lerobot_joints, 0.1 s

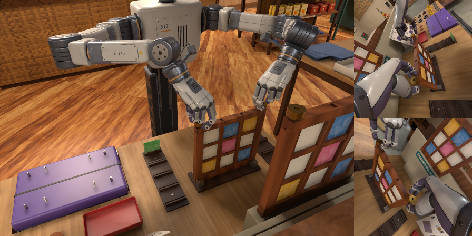R joints 100 41 -90 92 84 -62 23, 630 -127 278, -1 -1 -100, 86 52 -1, 29, tips 15 25 124, 24 69 125, 6 69 125, -10 41 65, -22 39 58. L joints 91 33 -77 75 105 -71 -30, 630 103 278, 0 1 -100, -33 94 1, 28, tips 15 -25 124, 24 -67 125, 5 -68 125, -10 -42 57, -22 -41 52. Torso joints 713. Base. Camera 1135 -394 719, -74 29 -60, 38 92 -3
{"right_j1.pos": 99.8, "right_j2.pos": 40.6, "right_j3.pos": -90.4, "right_j4.pos": 91.9, "right_j5.pos": 83.8, "right_j6.pos": -61.8, "right_j7.pos": 23.4, "right_grip.pos": 31, "right_thumb_x.pos": 14.6, "right_thumb_y.pos": 24.7, "right_thumb_z.pos": 124.1, "right_index_x.pos": 24.1, "right_index_y.pos": 69.1, "right_index_z.pos": 124.9, "right_middle_x.pos": 6.4, "right_middle_y.pos": 69.0, "right_middle_z.pos": 125.3, "right_ring_x.pos": -10.3, "right_ring_y.pos": 41.2, "right_ring_z.pos": 65.1, "right_little_x.pos": -21.8, "right_little_y.pos": 39.5, "right_little_z.pos": 58.4, "left_j1.pos": 90.8, "left_j2.pos": 33.4, "left_j3.pos": -77.0, "left_j4.pos": 75.4, "left_j5.pos": 105.0, "left_j6.pos": -71.1, "left_j7.pos": -30.0, "left_grip.pos": 29, "left_thumb_x.pos": 14.9, "left_thumb_y.pos": -25.1, "left_thumb_z.pos": 124.4, "left_index_x.pos": 24.2, "left_index_y.pos": -67.5, "left_index_z.pos": 125.2, "left_middle_x.pos": 5.2, "left_middle_y.pos": -68.0, "left_middle_z.pos": 125.2, "left_ring_x.pos": -10.3, "left_ring_y.pos": -42.4, "left_ring_z.pos": 56.7, "left_little_x.pos": -22.1, "left_little_y.pos": -41.2, "left_little_z.pos": 51.8, "t1.pos": 713.2, "forward.pos": 0.0, "left.pos": 0.0, "turn_left.pos": 0.0}

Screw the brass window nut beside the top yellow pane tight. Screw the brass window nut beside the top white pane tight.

{"right_j1.pos": 94.9, "right_j2.pos": 39.6, "right_j3.pos": -83.9, "right_j4.pos": 82.9, "right_j5.pos": 100.6, "right_j6.pos": -63.6, "right_j7.pos": -13.1, "right_grip.pos": 30, "right_thumb_x.pos": 14.5, "right_thumb_y.pos": 24.7, "right_thumb_z.pos": 124.1, "right_index_x.pos": 24.1, "right_index_y.pos": 69.2, "right_index_z.pos": 124.9, "right_middle_x.pos": 6.4, "right_middle_y.pos": 68.0, "right_middle_z.pos": 125.3, "right_ring_x.pos": -10.3, "right_ring_y.pos": 40.2, "right_ring_z.pos": 65.5, "right_little_x.pos": -21.0, "right_little_y.pos": 39.5, "right_little_z.pos": 59.0, "left_j1.pos": 94.1, "left_j2.pos": 37.6, "left_j3.pos": -82.7, "left_j4.pos": 88.0, "left_j5.pos": 88.3, "left_j6.pos": -63.2, "left_j7.pos": 7.2, "left_grip.pos": 29, "left_thumb_x.pos": 14.8, "left_thumb_y.pos": -25.1, "left_thumb_z.pos": 124.4, "left_index_x.pos": 24.3, "left_index_y.pos": -67.6, "left_index_z.pos": 125.3, "left_middle_x.pos": 6.2, "left_middle_y.pos": -68.2, "left_middle_z.pos": 125.3, "left_ring_x.pos": -10.3, "left_ring_y.pos": -40.4, "left_ring_z.pos": 62.7, "left_little_x.pos": -21.1, "left_little_y.pos": -39.2, "left_little_z.pos": 57.8, "t1.pos": 713.2, "forward.pos": -0.1, "left.pos": -0.2, "turn_left.pos": 0.0}
